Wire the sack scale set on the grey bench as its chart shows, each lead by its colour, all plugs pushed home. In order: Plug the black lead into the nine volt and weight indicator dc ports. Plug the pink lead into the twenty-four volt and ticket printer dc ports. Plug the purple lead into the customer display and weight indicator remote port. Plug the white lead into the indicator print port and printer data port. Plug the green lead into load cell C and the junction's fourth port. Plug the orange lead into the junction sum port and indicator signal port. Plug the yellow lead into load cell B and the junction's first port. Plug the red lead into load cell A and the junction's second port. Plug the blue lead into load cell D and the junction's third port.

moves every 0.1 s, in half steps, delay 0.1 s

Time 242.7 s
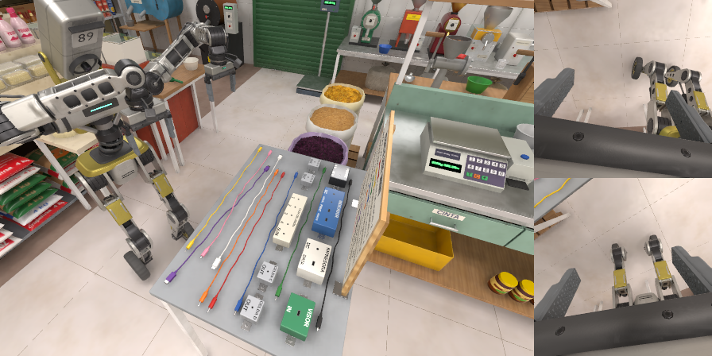C543 R413614412500600500435500424110e353573374 L455613498500600500435500424110e421572560

hold
B500500505
B500500519
B500500537
R502500504 L500500503 B500500553
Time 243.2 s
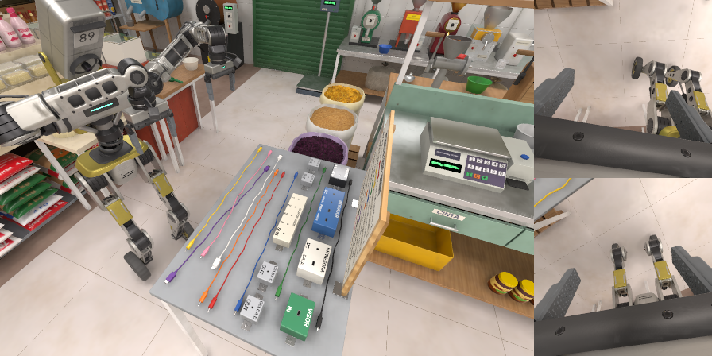C543 R417614416500600500439500421110e359573375 L454613504500600500439500420110e416572564

L499500504 B500500561
B500500562
B500500557
B500500545
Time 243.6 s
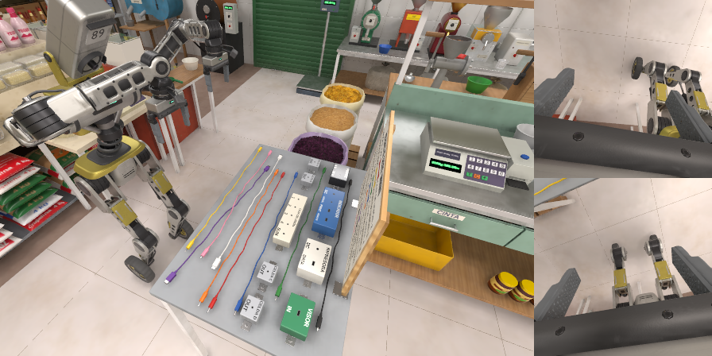C543 R426614433500600500454500411110e376573382 L446613526500600500455500411110e398573578

L501500498 B500500528
R500500497 B501500510
L501500496 B507500501
B516500499
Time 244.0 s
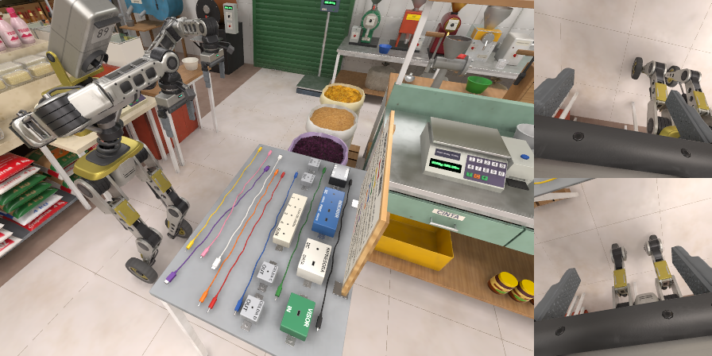C543 R428614437500600500459500409110e381573384 L444613531500600500459500409110e393573581

B526500500
B536500500
B545500501
B553500501
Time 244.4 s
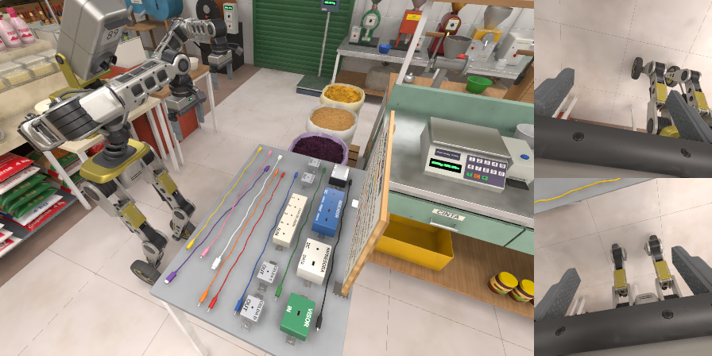C543 R441614431500600500459500409110e395573378 L457613525500600500459500409110e407572575

B558500501
B563500501
B566500502
B568500501
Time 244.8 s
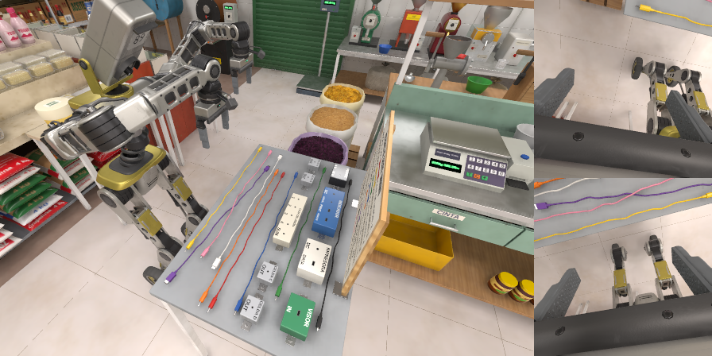C543 R463614422500600500459500409110e413573370 L478613516500600500460500409110e425572567

B569500501
B568500501
B564500501
B560500501
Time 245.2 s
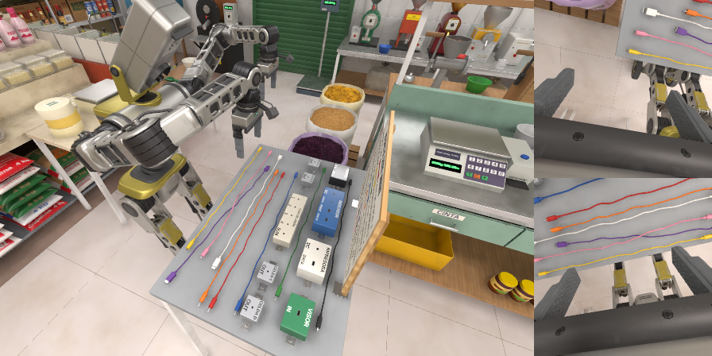C543 R490614410500600500460500409110e440573358 L506613504500600500460500408110e451572555

B554500501
B547500501
B539500501
B530500500
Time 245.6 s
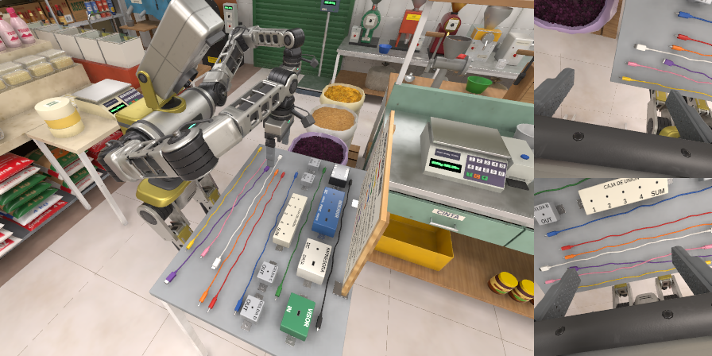C543 R511614401500600500460500408110e462573348 L526613495500600500460500408110e473572545

B521500500
B510500500
hold
hold
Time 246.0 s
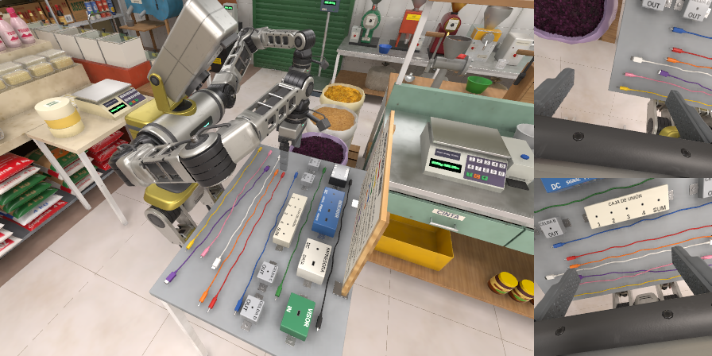C543 R518614398500600500460500408110e471573345 L533613492500600500460500408110e482572542

hold
hold
hold
hold
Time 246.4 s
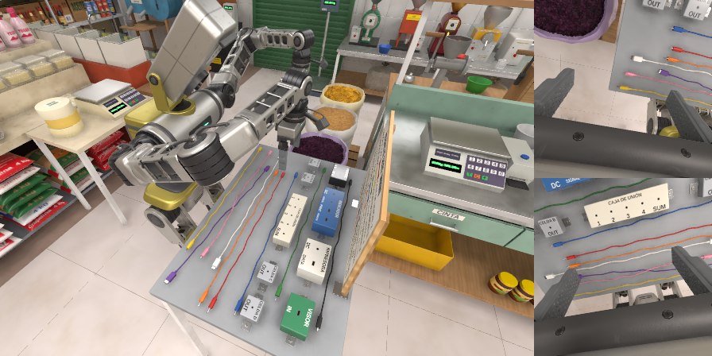C543 R517614398500600500460500408110e471573345 L532613492500600500460500408110e481572542

R497500503 L500502500
R493504518509502502500 L499510502499502502500
R488510539520504504500 L495520503495504503500
R476514566535508508500 L492536504490510505500
R465510591548512514500 L489550501489514507500
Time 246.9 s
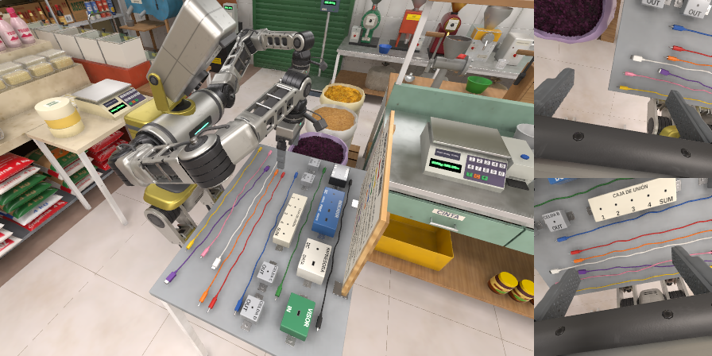C543 R515615404498599510458509410110e472576343 L532616493499600497458497409110e482578544

R459500601557520519500 L488558492488518508500
R457490603560528525500 L487558484485520508500
R463476597561534530500 L487556476486524507500
R473464590560538535500e500544479 L487554468485526506500
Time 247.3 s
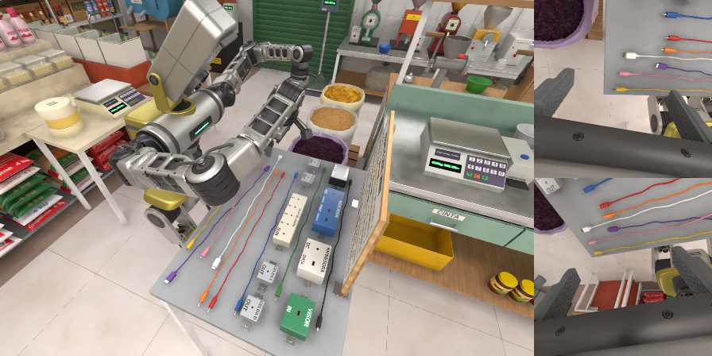C543 R508615423491589545444533424110e473584340 L529627491493599489448487416110e484588547

R488452576557544538500e497540479 L488552461485526506500
R501446564554548541500e496538481 L491546455486528504500
R520444548552552544500 L492542451487530502500
R535446533549556547500 L493538447489532501500
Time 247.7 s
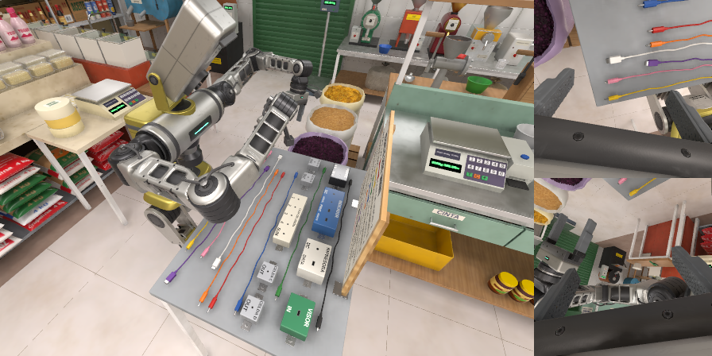C543 R506604441493555584412536469110e473594335 L527639482485597480431475432110e490601546

R551450514548558549500 L492534444489532501500
R565456497545562549500 L494530442490532499500
R578466479541564551500 L494526442493534496500e545560457
R585478462539566554500 L492522441495536496500e545536457
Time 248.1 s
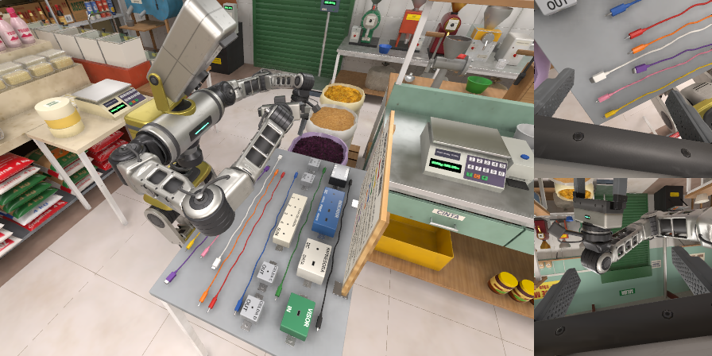C543 R518594443520525595402504519110e469593330 L525646470479595477417471453110e500621538

R590496443537570555500 L494520442497536495500e543520458
R592510426536572554500 L497518445498534493500e541510461
R589524405533574554500 L499514449499534492500e541506458
R584540388530578554500e454378548 L500510450502534491500e541508451
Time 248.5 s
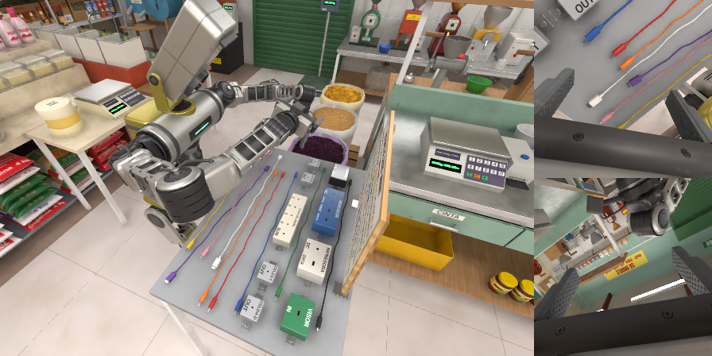C543 R536595430558516580431457559110e459570331 L524651458478596481406474477110e510624528

R573556370526580553500e461396559 L503510453505534491500e541506448
R556570359523582553500 L508510457508534488500e539498451
R533580350522584555500 L513508463510532485500e536490454
R513584348519582552500 L515504470510530485500e532484456
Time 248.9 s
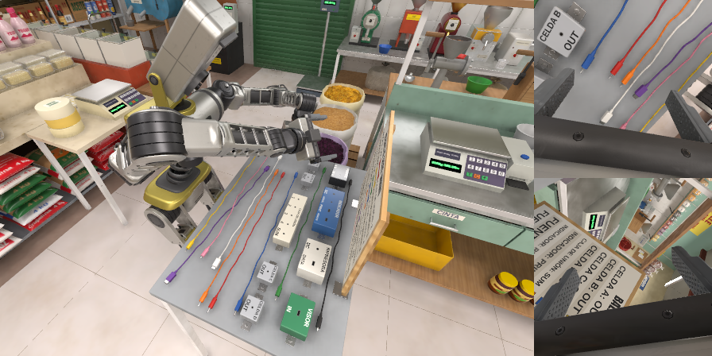C543 R550607401585533541494428569110e452551345 L525653448482598491402482501110e518624517

R494568374512566542500e486458566 L515502479510522488500e524482468
R484552408508550531500e492484525 L515500489509516489500e517482477
R478548427506540526500e497500497 L512500492508512491500e514482483
R477546428504538527500e502506486 L513500490508512491500e511482483
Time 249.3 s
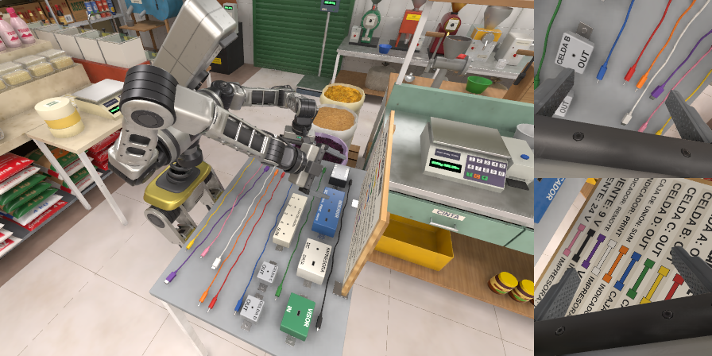C543 R549619378585552509540426554110e450546351 L528653444490599500402490515110e522621512

R465550418505546531500e498508480 L521498494510514488500e514476480
R444556403506558536500e495512472 L528494495513516485500e517468477
R422562394506564542500e493522455 L534490497517516483500e516460475
R397562389505572546500e491538430 L546484502521516478500e516450475
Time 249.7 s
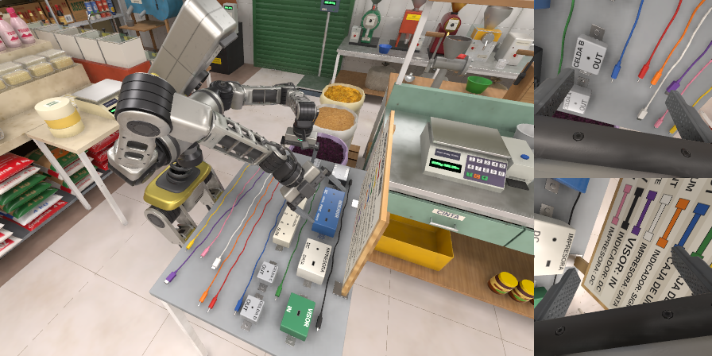C543 R541630360570570484571437532110e449548346 L532653443499600508403497525110e525616508

R376558393503578552500e489556414 L556478508525516474500e514444475
R366544408502574554500e485562419 L562470513525514474500e510440479
R373526427500566547500e484558432 L560466516523510475500e506440484
R401512450499550536500e488544453 L547470516517506480500e501448490
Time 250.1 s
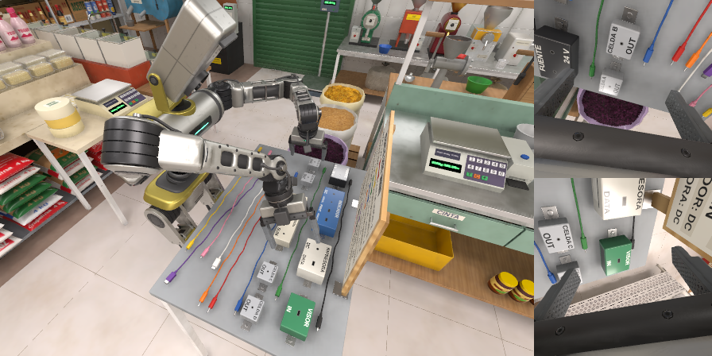C543 R512642336518590460594471479110e445561327 L545647444520594526408510537110e528601501

R435504471498532524500e492528472 L531478513512502486500e498462496
R468500488497516513500e499514489 L516490509e498480499
hold
L500500500
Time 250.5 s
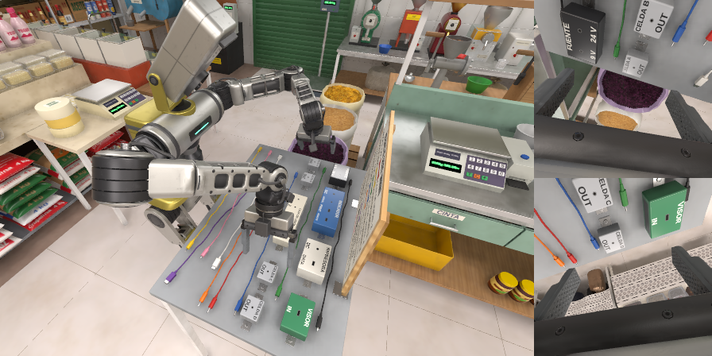C543 R500643331496590457591485461110e444565323 L551643447528590532409515540110e527596501

hold
hold
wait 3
R510506488503500500460e499518486 L512506502497500500460e497494503
R520514473507500498460e498538472 L529514503495500503460e496490507
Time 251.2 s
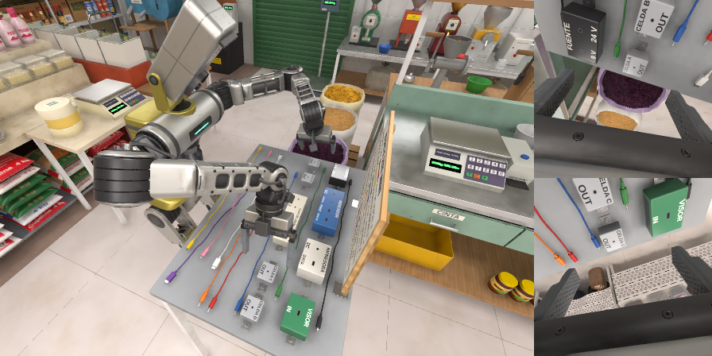C543 R500643331496590457591485461110e444565323 L551643447528590532409515540110e527596501

R536526452513500498460e498562462 L554526507489498507460e497500510
R552536439515498497460e503576463 L574536508485496508460
R564548436521498497460e515572476 L585548501481496513468
R576556444528498495488 L587556484476494516500
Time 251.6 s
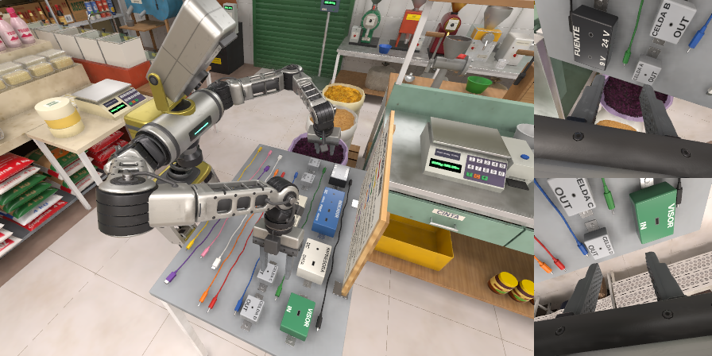C543 R509650320498594466591488460028e446580315 L564650448523594524408513536026e527598502

R588564467533498492500 L578564461469494518500
R593570492536498491500 L566570441465492520500
R592566509538498493500 L553568432466492521500
R585558517535498493500 L541560430469494518500
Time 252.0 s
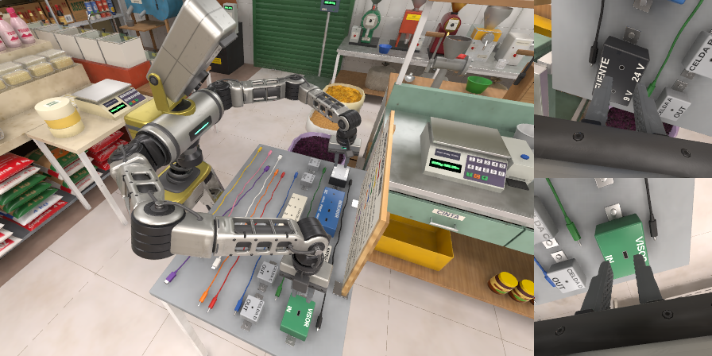C543 R527663314502600491591494458026e458595319 L579664439507600503404505529026e530607490

R564544517528498492500 L529544444476496513500
R544530513518498494500 L518530463482496509500
R523514507510498495500 L507514480
L502506491
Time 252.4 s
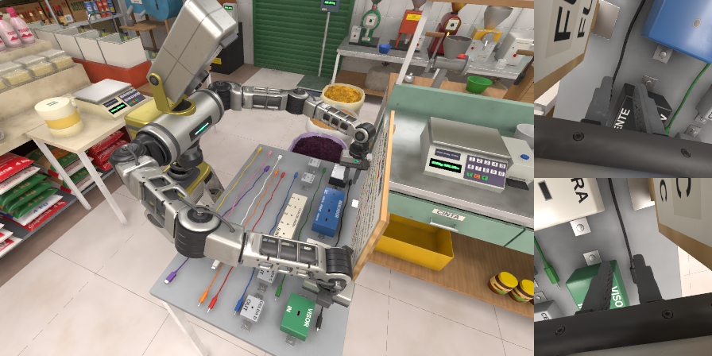C543 R539672317506599509591499458026e467605327 L585672429497599488403500525026e531612481

hold
L500500500499500502500
hold
L500500500500500500500
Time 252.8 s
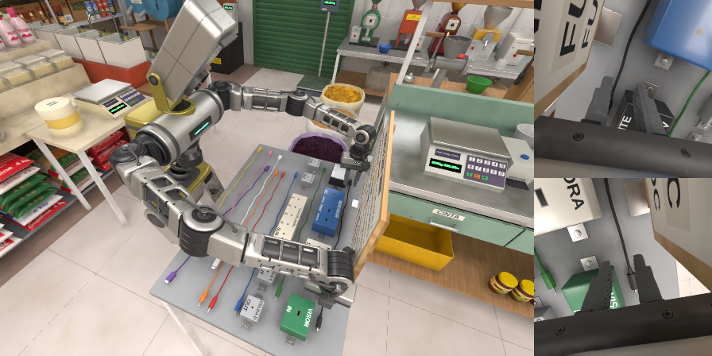C543 R539672317507599510591498459026e466605326 L585672428497599487403500525026e531612480

hold
R502504501 L502504501
R502510501 L504510501
R502518501497502500500 L503518500
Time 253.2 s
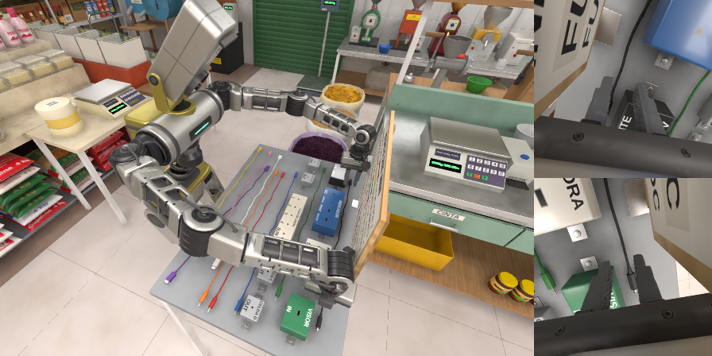C543 R540672317507599510591498459026e466605326 L585673428497599487403500525026e531612480

R503524500 L503524500
R500530500 L503528500
R500530500 L501530498
R500528500 L500528500
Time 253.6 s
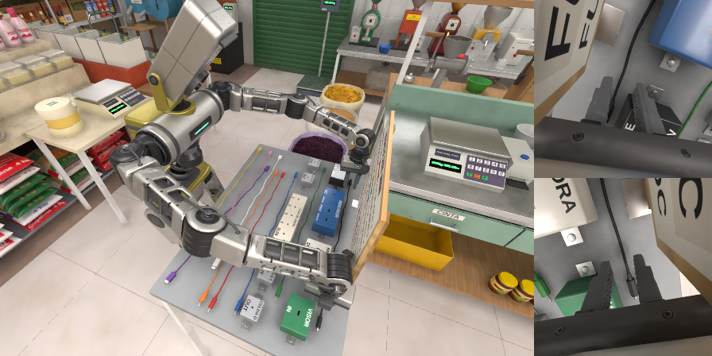C543 R540677317507599508591498458026e467608327 L586677428497599487403500525026e530615479

R500526500 L500524500
R500518500 L500518500497500500500
R500512500 L500514500
R500506500 L502506501500500500500
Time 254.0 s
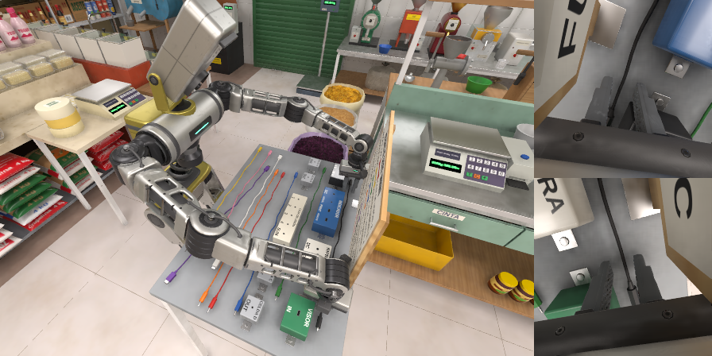C543 R540683317507599508591498458026e468611329 L586683428497599486403500525026e530618478

hold
hold
R500500500500500500474 L500500500500500500474
hold
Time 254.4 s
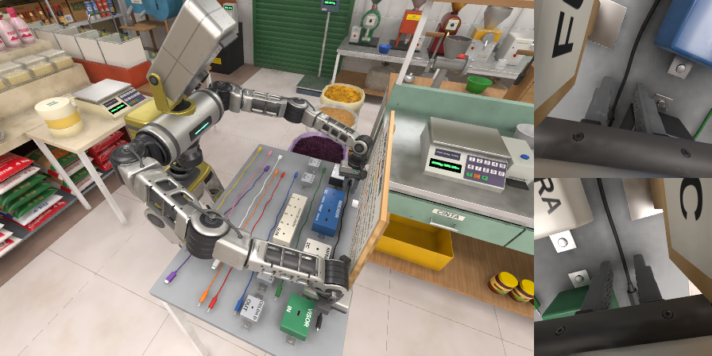C543 R540684317507599508591497458026e468611329 L586684428497599487403500525026e530618477

hold
hold
hold
hold
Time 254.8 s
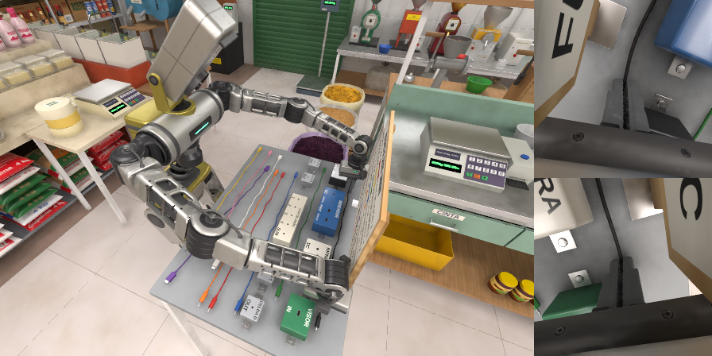C543 R540683317507599508591498458003e468611329 L586684428497599486403500525003e530618477

R500496500e505492504 L500498500e502488501
R500486500e503480503 L500486500e502478501
R500468500e500468500 L500468500e500468500
R500456500e498458499 L497456500e500460500
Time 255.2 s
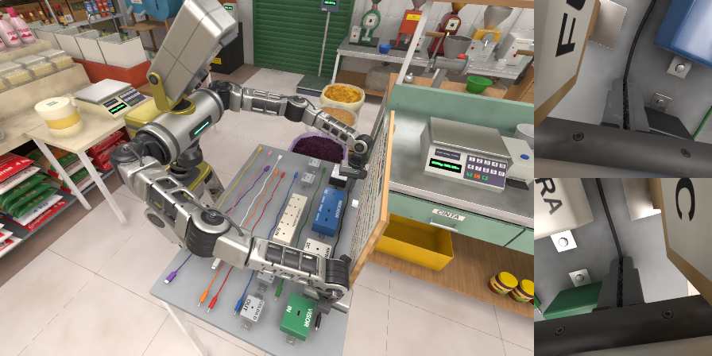C543 R540682317507599508591498458003e468609329 L586682428497599486403500525003e530616477

R498452499e500452500 L500452500e500454500
R498458499e500456500 L500456500e500456500
R500468500e502464501 L500468500e498464499
R500484500 L500484500
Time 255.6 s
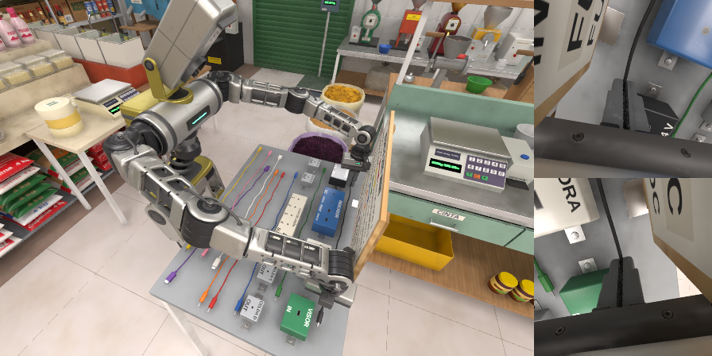C543 R540671317507599508591497458003e468598329 L586671428497599486403500525003e530605477

hold
hold
L500498500
hold
